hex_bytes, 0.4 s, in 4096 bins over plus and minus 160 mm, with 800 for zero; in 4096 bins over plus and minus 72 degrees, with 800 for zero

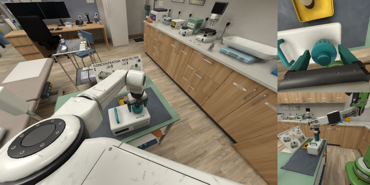R -8 491 319, 0 100 0, 93 0 37, 89. Camera 655, 0 74 67, 100 0 0

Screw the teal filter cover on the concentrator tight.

7F780267880180F7EB0C4
